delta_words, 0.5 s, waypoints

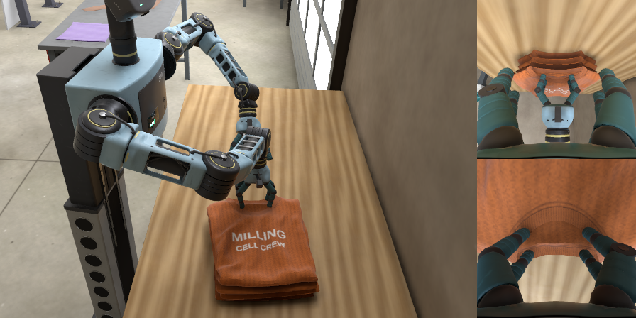R 78 932 1029, 1 99 -14, -100 0 -8, 70, tips 18 -43 131, 19 43 131, -19 43 131, -19 -43 131. L 61 868 1175, 6 76 -64, 100 0 10, 112, tips 19 66 131, 19 -66 131, -19 -66 131, -19 66 131. Base. Camera 1018, 2 60 80, 100 -3 0

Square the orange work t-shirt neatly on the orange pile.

R down 9 tipaway 0 open 1t500500500i500500500m500500500r500499500 L right 0t500499499i500500500m500500500r500500500
